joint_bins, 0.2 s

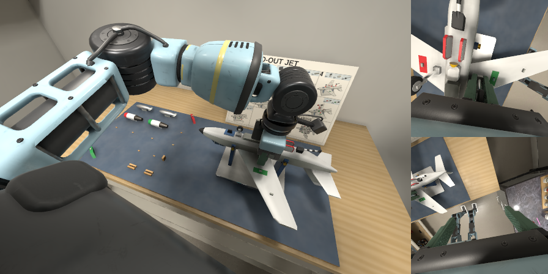R joints 151 57 -86 105 -63 114 -125, 420 -304 364, 0 0 -100, 0 -100 0, 110. L joints 130 15 -101 92 101 -82 -8, 496 24 133, 0 0 -100, -99 -12 0, 13. Torso joints 388. Base. Head 29 46. Camera 191 39 492, 61 33 -72, 48 -88 0

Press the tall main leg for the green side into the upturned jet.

128 128 128 128 128 128 128 255 127 128 128 128 127 129 129 1 128 128 128 128 128 128
